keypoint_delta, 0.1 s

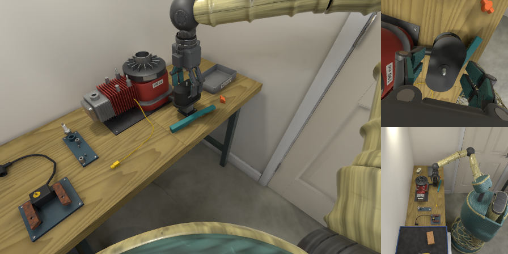R -13 384 572, 0 100 0, 72 0 -69, 82. Base. Camera 502, 0 72 69, 100 0 0

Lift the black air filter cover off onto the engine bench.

R500513500500499499501499499 B500500500
